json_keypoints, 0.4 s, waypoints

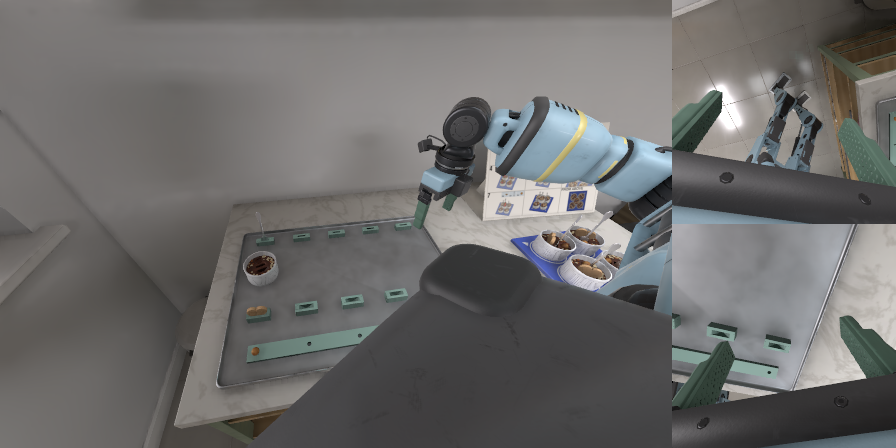R 334 -504 184, 0 0 -100, -5 -100 0, 100. L 303 332 335, -1 0 -100, 49 -87 -1, 110. Base. Head -39 42. Camera 148 -53 538, 57 -47 -67, -64 -77 0
{"right": {"points": [333.7, -504.2, 304.0, 337.5, -444.5, 183.9, 331.0, -564.4, 184.1]}, "left": {"points": [304.1, 331.7, 454.9, 334.9, 275.4, 334.5, 270.9, 388.6, 335.4]}, "base": [0.0, 0.0, 0.000], "head": [-0.689, 0.733]}

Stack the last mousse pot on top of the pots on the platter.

{"right": {"points": [417.4, -380.8, 283.7, 395.5, -324.9, 163.7, 441.0, -436.1, 163.7]}, "left": {"points": [304.3, 331.7, 454.7, 335.1, 275.4, 334.3, 271.1, 388.6, 335.2]}}
